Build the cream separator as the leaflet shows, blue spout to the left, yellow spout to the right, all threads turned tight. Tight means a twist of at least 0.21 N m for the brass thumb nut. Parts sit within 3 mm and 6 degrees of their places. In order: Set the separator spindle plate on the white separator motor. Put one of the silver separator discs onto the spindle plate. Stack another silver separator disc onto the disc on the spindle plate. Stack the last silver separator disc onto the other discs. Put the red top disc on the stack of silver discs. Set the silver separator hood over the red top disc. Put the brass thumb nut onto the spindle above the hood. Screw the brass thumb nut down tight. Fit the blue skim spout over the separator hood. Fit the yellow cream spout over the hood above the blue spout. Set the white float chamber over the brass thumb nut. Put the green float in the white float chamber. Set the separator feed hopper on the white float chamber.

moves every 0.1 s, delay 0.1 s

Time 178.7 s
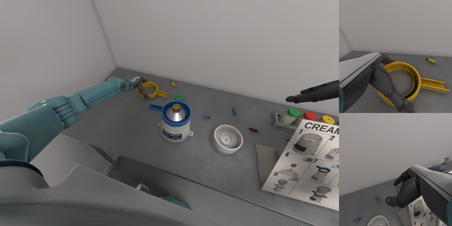C553 R585566316473579555590500545025t515519624i515575626m507544574e621571241 L465644403560579513521500402096t515524617i521387620m504389624e416581310 E520553

Lt500479507i500512504m500505500
Lt500481506i499513504m500508501
Li499515505m500509502
Lt500483505
hold
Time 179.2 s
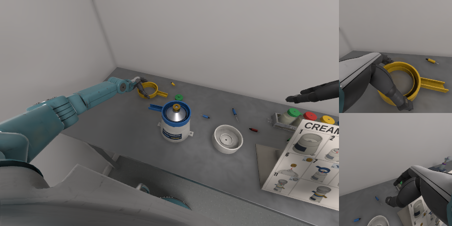C553 R585566316473579555590500545025t515519624i515575626m507544574e621571241 L465643403560579513521500402096t515519619i521388620m504389623e416581310 E520553

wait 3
L501501500
hold
L501501500500501500500
L500501500
Lt498485504
L500499500
